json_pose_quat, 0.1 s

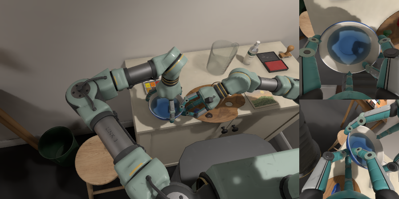R 393 59 887, -8 83 -55, 99 12 3, 9, tips 0 -7 145, 9 6 147, -18 7 147. L 436 120 895, -1 -1 -100, 53 -85 0, 142, tips 0 81 146, 69 -38 146, -67 -37 147. Camera 24 279 1563, 55 -12 -83, -19 -98 2
{"right": {"position": [0.393, 0.059, 0.887], "rotation": [0.344, -0.580, -0.663, -0.326], "gripper": 0.009, "thumb": [0.000, -0.007, 0.145], "index": [0.009, 0.006, 0.147], "middle": [-0.018, 0.007, 0.147]}, "left": {"position": [0.436, 0.120, 0.895], "rotation": [0.002, 0.961, 0.275, -0.005], "gripper": 0.142, "thumb": [0.000, 0.081, 0.146], "index": [0.069, -0.038, 0.146], "middle": [-0.067, -0.037, 0.147]}}

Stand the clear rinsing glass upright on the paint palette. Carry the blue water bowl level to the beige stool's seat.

{"right": {"position": [0.393, 0.060, 0.888], "rotation": [0.343, -0.579, -0.663, -0.329], "gripper": 0.000, "thumb": [0.000, 0.004, 0.139], "index": [-0.008, -0.007, 0.135], "middle": [0.004, 0.002, 0.136]}, "left": {"position": [0.435, 0.121, 0.895], "rotation": [-0.001, 0.961, 0.277, -0.002], "gripper": 0.127, "thumb": [0.000, 0.054, 0.151], "index": [0.028, -0.016, 0.150], "middle": [-0.029, -0.016, 0.150]}}
